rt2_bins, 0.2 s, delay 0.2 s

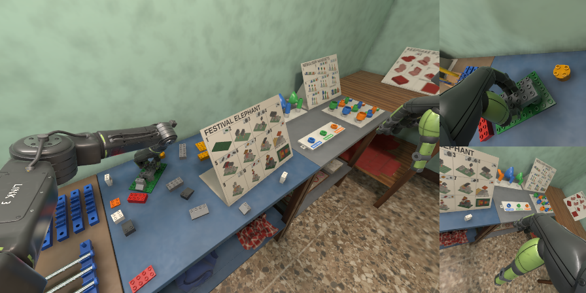R 451 -308 356, -1 0 -100, 100 1 -1, 96, tips 15 -12 123, 21 106 124, 4 106 125, -13 107 122, -28 104 102. L 567 380 50, 1 1 -100, -3 -100 -2, 26, tips 14 -27 124, 23 -68 125, 6 -68 125, -10 -43 56, -22 -42 51. Base. Camera 107 14 596, 75 13 -65, 17 -99 0

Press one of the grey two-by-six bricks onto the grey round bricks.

0 128 128 128 128 128 128 0 128 128 128 128 128 128 128 128 128 128 128 128 128 128 128 128 128 128 128 128 128 187 127 142 132 128 121 130 128 122 129 128 128 128 128 128 128 128 128 128
